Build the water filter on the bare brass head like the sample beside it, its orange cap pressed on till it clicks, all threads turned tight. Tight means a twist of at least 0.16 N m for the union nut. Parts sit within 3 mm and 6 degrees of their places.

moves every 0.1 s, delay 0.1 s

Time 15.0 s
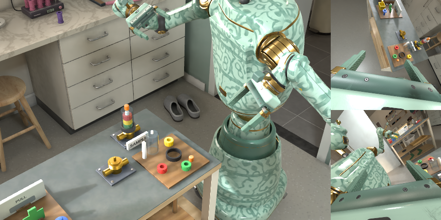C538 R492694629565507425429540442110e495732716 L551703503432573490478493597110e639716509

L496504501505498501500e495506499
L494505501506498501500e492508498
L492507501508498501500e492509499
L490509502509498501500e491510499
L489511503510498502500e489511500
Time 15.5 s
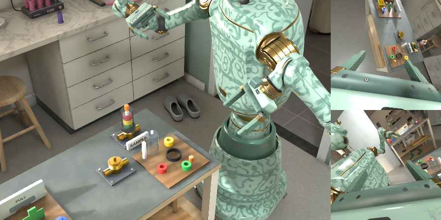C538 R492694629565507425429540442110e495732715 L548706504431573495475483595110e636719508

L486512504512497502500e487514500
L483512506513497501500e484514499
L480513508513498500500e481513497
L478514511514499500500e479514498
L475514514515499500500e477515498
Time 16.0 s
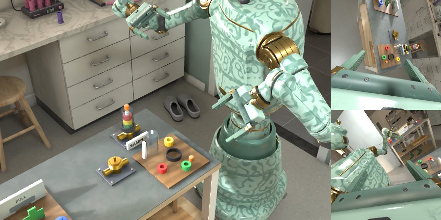C538 R492694629565507425429540442110e495732715 L539713506430571508471462588110e628726508

L473513517514499499500e474514498
L470513520514500498500e471513498
L468512524514501497500e468511498
L467512528514501496500e466510498
L466510531512502496500e464507498
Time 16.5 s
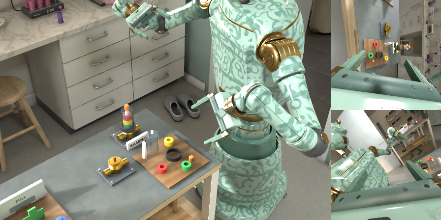C538 R492694629565507425429540442110e495732716 L524721516433569527469441574110e613733506

L466509535511503495500
L467508538509503493500
L468508540507503492500e459496498
L471508541505504492500e460493498
L474508541502504491500e460490499
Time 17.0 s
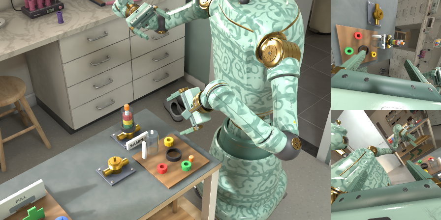C538 R492694629565507425429540442110e495732715 L505727535444571543463432564110e592734505

L477508540500503491500e461486500
L479509538498502491500e462482500
L483511534495501491500e464480500
L486512529493500491500e466477501
L488513525491500491500e468474502
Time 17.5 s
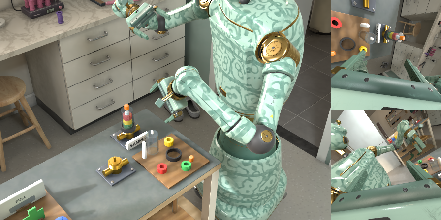C538 R492694629565507425429540442110e494732715 L493733556460581544454441567110e570726505

L490514519489499493500e472472503
L492515512488497494500e475471503
L493514506487496494500e477471503
L493513499487495495500e480471504
L494512494486494496500e483470504
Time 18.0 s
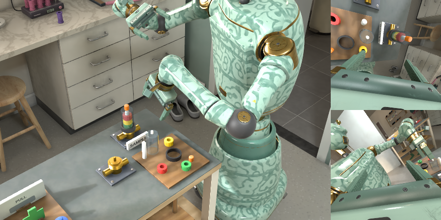C538 R492694629565507425429540442110e495732715 L487741565471593524444463574110e555711507

L495511489486494497500e486471504
L495509485486494498500e488472504
L495507482487494499500e490474504
L495504481488494500500e492476504
L496502480489494501500e494478504
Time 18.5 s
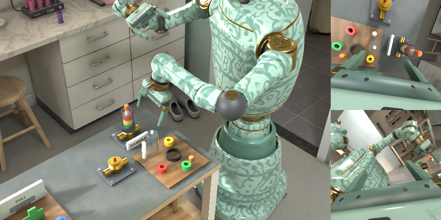C538 R492694629565507425429540442110e495732715 L483747558475597496434486574110e547695509

L497500481490494501500e496481503
L497499482491495501500e496484504
L498499485492496501500e497486504
L499499487494497501500e498489503
L499499491496497500500e499493501
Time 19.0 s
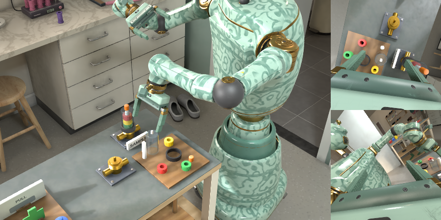C538 R492694629565507425429540442110e495732716 L481747548475594476427498568110e545685511

L499499495498498500500e499496501
L500499498
hold
L501499500
hold
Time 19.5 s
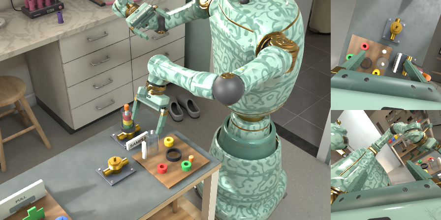C538 R492694629565507425429540442110e495732715 L481747545475593472425500566110e545683512

L500500500500500500460
L500503499500500500460
L500508498500499500460
L499514496500498501461
L498519494
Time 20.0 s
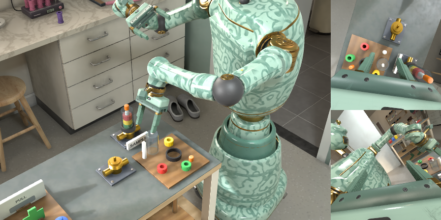C538 R492694629565507425429540442110e495732715 L480751544475593472424500565032e545686511

L496523493
L495527494
L496528495
L497525496
L498520498
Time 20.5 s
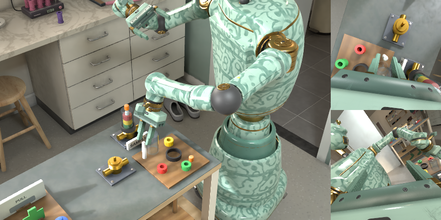C538 R492694629565507425429540442110e495732715 L478764541475593471424500565032e544693512

L499514499
L500507500
L501502500
hold
L500499500500500500468
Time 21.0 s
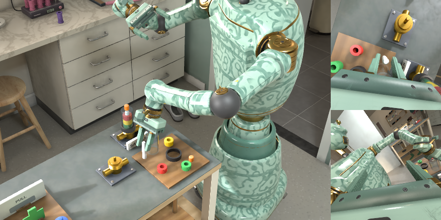C538 R492694629565507425429540442110e495732716 L478769541475593471424500565032e544697513

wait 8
L501499500
hold
hold
L500494500
L500487500
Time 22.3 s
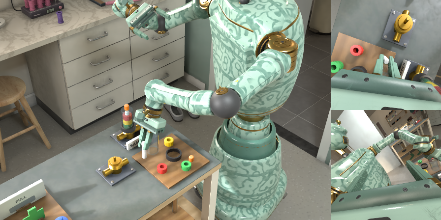C538 R492694629565507425429540442110e495732715 L478769541475593471424500565014e544697512

L500479500
L499474499
L492476494500502500500
L484481489500505500500
L473485483500508500500
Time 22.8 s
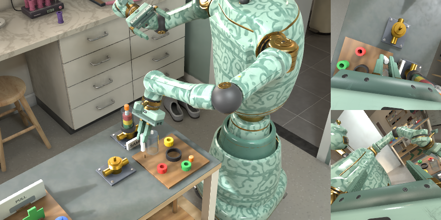C538 R492694629565507425429540442110e495732715 L476758539475593472425499566014e544691512

L466486479500510500500
L464487478500510500500
L465487478500509501500
L472490482500508501500
L479493486499506501500
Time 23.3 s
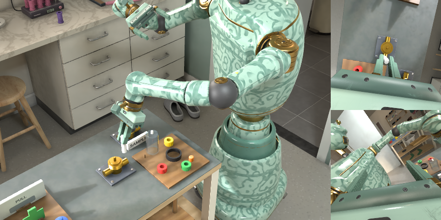C538 R492694629565507424429540442110e495732715 L459751529471593477436499577014e541689515

L488499492499504501500
L494503497
L498503499
hold
hold
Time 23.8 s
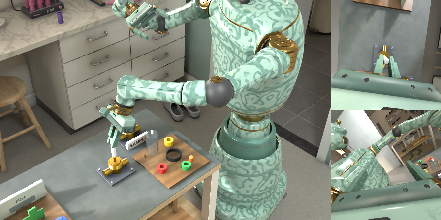C538 R492694629565507425429540442110e495732715 L452751524469592478442500581014e538690518

L501504500
L502509500501500500500
L501511501
L501512501
L500510500
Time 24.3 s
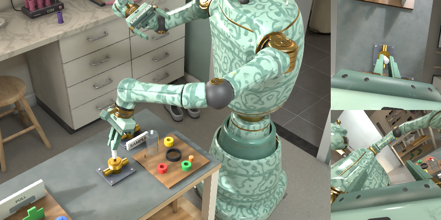C538 R492694629565507425429540442110e495732715 L453754524469593479442499581014e538692518

L501508500500500500516
L501504501
hold
hold
hold
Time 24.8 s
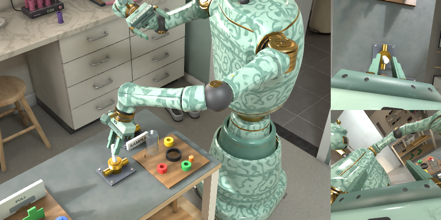C538 R492694629565507425429540442110e495732715 L453758525469593479442499581030e538694518

hold
hold
hold
hold
hold
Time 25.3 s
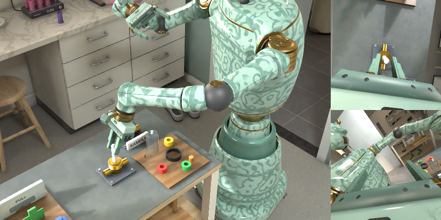C538 R492694629565507425429540442110e495732715 L453758525469593479442499581030e538694518

hold
hold
hold
L505497503
L512493507
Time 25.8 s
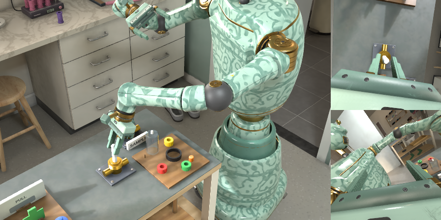C538 R492694629565507425429540442110e495732715 L453758525469593479442499581030e539694518

L525490511500501500500
L537490514500502500500
L546497509500504500500
L552506503500506500521
L554511500500507500500
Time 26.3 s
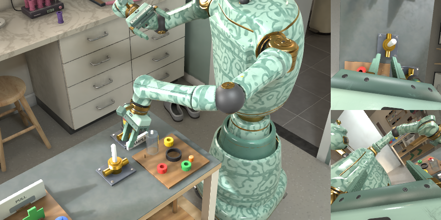C538 R492694629565507425429540442110e495732715 L468754530468592480444499583030e548690508

L554512499500507500500e541501476
L555513498501508499500e543501479
L553513498501508499500
L553513499500507500500
L552513499500507500500
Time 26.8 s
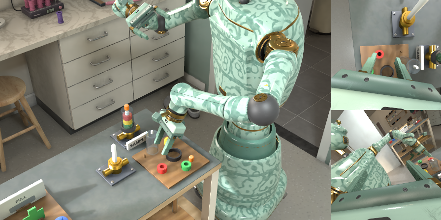C538 R492694629565507424429540442110e495732716 L499762529464592485458499591051e576692494

L545511499500506499500
L536511499500505499500
L521511500
L509511500
L503507500
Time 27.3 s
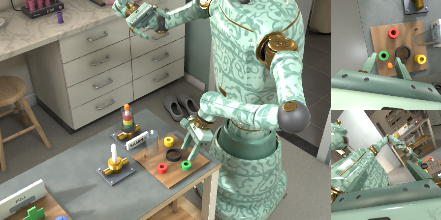C538 R492694629565507425429540442110e495732716 L518767529463592487466499594051e590695492

hold
hold
hold
L498505499500501500500
L495512498
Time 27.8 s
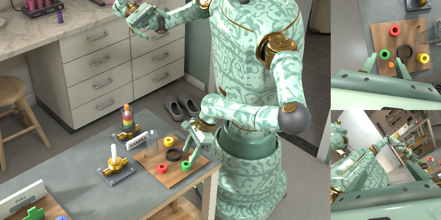C538 R492694629565507425429540442110e495732715 L518770529464592487465499594051e590696492

L494519497
L494521497e489506502
L497519498
L498513499
L500506500
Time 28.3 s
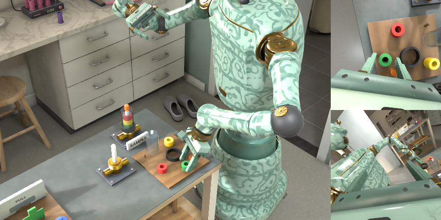C538 R492694629565507425429540442110e495732715 L516779527464592487466499594051e586699492

hold
hold
L500499500500500500460
L500499500500500500460
L500500500500500500463
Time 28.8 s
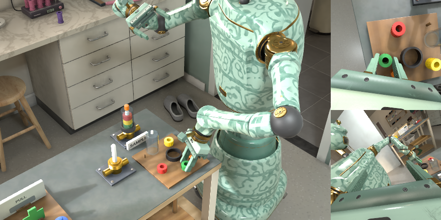C538 R492694629565507425429540442110e495732715 L515780527464592487466499594031e586699493

hold
hold
hold
L500493500
L499485500
L496472500
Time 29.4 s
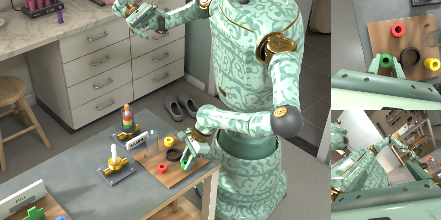C538 R492694629565507425429540442110e495732715 L515778527464592488466499594031e586699493

L489463500
L478461499
L466463499
L456471499e467485506
L452480498e463488509
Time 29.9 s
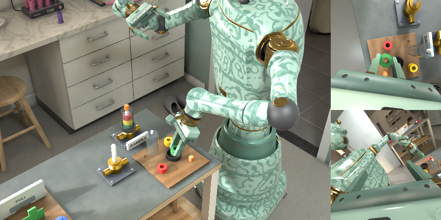C538 R492694629565507425429540442110e495732715 L504760527464592488466499594031e582692493

L449484498e460492513
L449486499e461494515
L449486499
L449486498
L449486498
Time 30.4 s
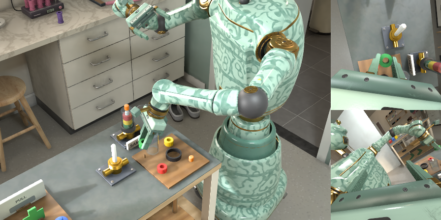C538 R492694629565507425429540442110e495732715 L476751526464593489466498594031e561687500

L452487498
L460490499
L470493499
L482499499
L492504499
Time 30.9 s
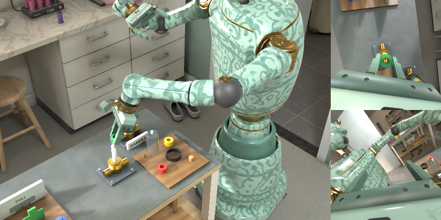C538 R492694629565507425429540442110e495732715 L454746525464592489466498594031e544686512

L497504499
hold
hold
hold
L501504499499500500500
L501510499
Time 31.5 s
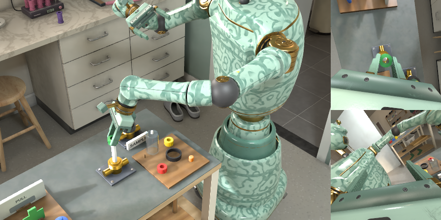C538 R492694629565507425429540442110e495732715 L453747525463592488466498594031e542688514

L501516500
L500521500
L500527500
L501530500
L501527500
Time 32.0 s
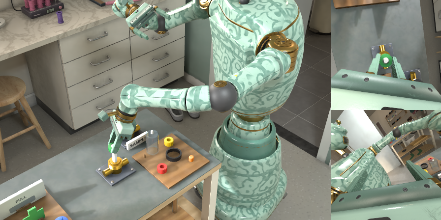C538 R492694629565507425429540442110e495732715 L453757525464592487466499594031e541693515

L501522501
L500515501
L500509500500500500518
L501504500
hold
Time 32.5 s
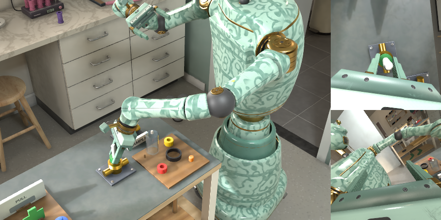C538 R492694629565507425429540442110e495732715 L453768525464592487466500594048e540699516

hold
hold
hold
L504494501
L508488503
L516478505
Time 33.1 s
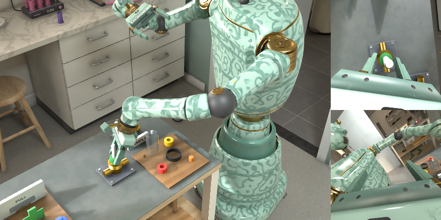C538 R492694629565507425429540442110e495732715 L454767525464592487466500594049e541699516

L523470508
L530468513500502500500
L536471519500504500503
L540481526500505500500
L542492531500506500500e518489488
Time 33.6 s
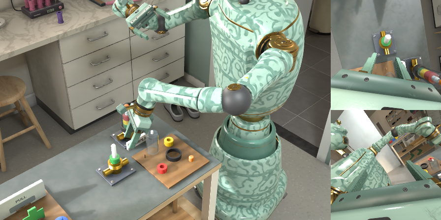C538 R492694629565507425429540442110e495732715 L471752534462592489471499596052e552688505

L543498533500507499500
L542500534500508499500
L543502534500508500500
L542505533501507500500
L538515530501506499500
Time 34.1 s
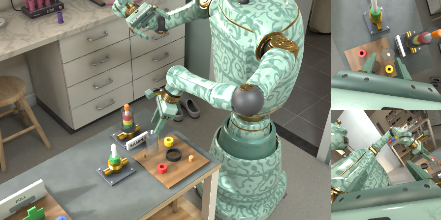C538 R492694629565507425429540442110e495732715 L493753552460592494484500599052e559687501

L531526525500506499500
L520532517
L510532510501502500500e495517504
L505524504
L502514501
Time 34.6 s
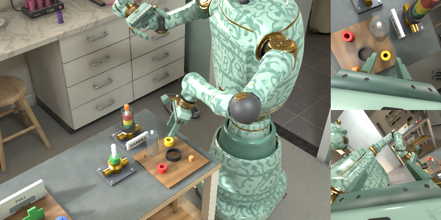C538 R492694629565507425429540442110e495732715 L502767560461592496490500599052e557694502

L501507500
hold
hold
hold
L498505501
L496511501
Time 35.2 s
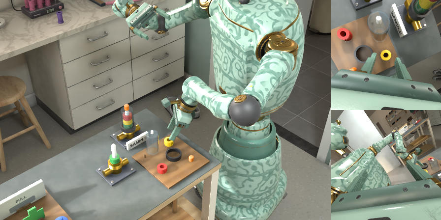C538 R492694629565507425429540442110e495732716 L502770560461592496490500599052e557697503

L495517501
L494521500
L496518500
L498512501
L499505501
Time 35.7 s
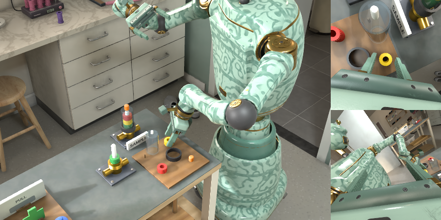C538 R492694629565507425429540442110e495732716 L500779560461592496490500599052e555702505

hold
hold
L501499499500500500460
L500499500500500500460
L500499500500500500460
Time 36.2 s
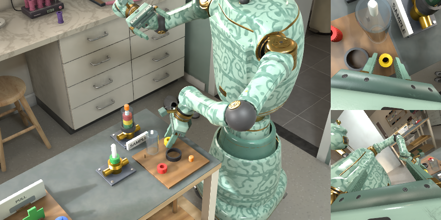C538 R492694629565507425429540442110e495732716 L500780560461592496490500599034e555703505

L500500500500500500490
L501500500500500500490
L501499500500500500490
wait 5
L500494500
L500486500
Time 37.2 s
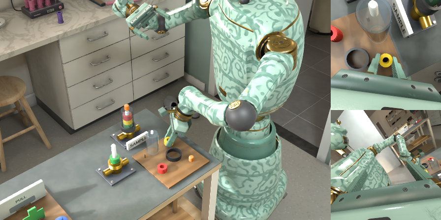C538 R492694629565507425429540442110e495732716 L500780560461592496490500599032e555703505

L501473501
L501462500499500500500e500473496
L499454499
L497451497
L489454492
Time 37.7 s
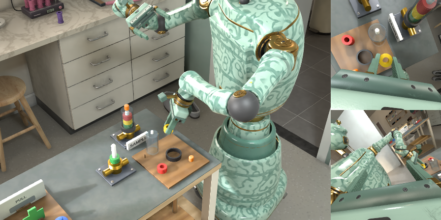C538 R492694629565507425429540442110e495732715 L499761560461592496490500599032e556693503

L480461485
L470472478
L463483473
L459493471
L458498470
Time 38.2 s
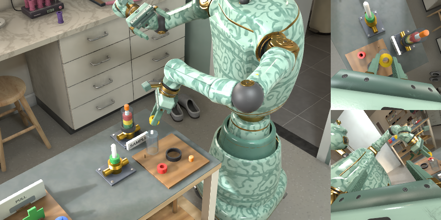C538 R492694629565507425429540442110e495732715 L485745549461592497490499599032e558683502

L459500470
L459499470e486502509
L459499470e482502512
L461500472e482503513
L467501476
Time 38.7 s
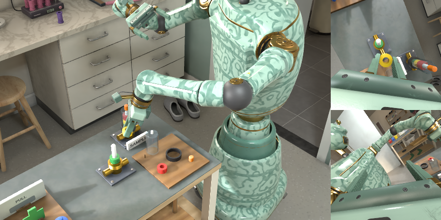C538 R492694629565507424429540442110e495732715 L462745533461592497490499599032e550685507

L474501481
L485504489
L494506495
L498505498
hold
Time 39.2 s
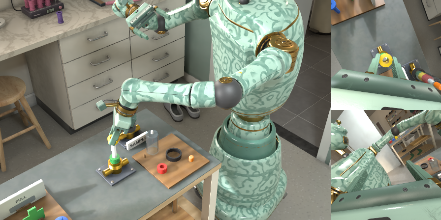C538 R492694629565507425429540442110e494732715 L453747526460592496490499599032e544687512

hold
hold
L502505500
L502511500501500500500
L501518500
L500524500
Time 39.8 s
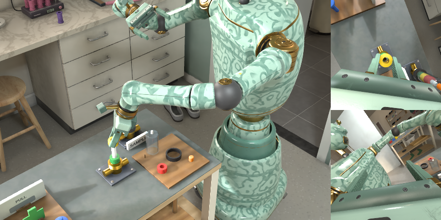C538 R492694629565507425429540442110e495732715 L453749525461592497490499599032e544689512

L501526501
L501523500
L501517500
L500511500500500500516
L500505501
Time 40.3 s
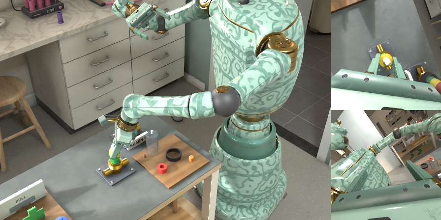C538 R492694629565507425429540442110e494732715 L453762525461592497490499599032e543696513

hold
L501499500
hold
hold
hold
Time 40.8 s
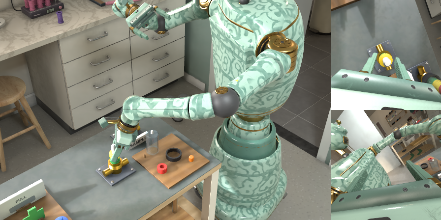C538 R492694629565507425429540442110e494732715 L453763525461592497490499599048e543697513

L506498501
L515495501
L528491501500499500500
L540490503500498500500
L548495502500494500500
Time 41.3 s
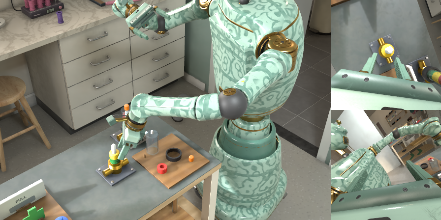C538 R492694629565507425429540442110e494732715 L461761526461592496489499599048e548695508

L552503500500490500503
L553509498500486500500
L552512497500484501500
L545513497500486501500
L536513498500489500500
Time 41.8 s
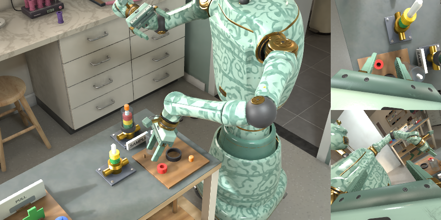C538 R492694629565507425429540442110e495732715 L488764525461591487467499594051e567694497

L522513499500493499500e510502497
L509511500500497499500
L503506500
hold
hold
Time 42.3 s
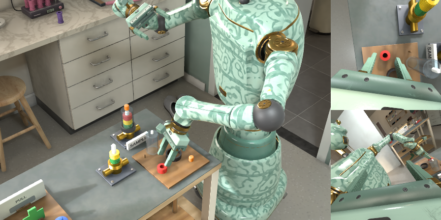C538 R492694629565507425429540442110e495732716 L496769525462591484459499591051e573696495

hold
L498505500
L496512499500499500500
L495518498
L496521498
L497518499
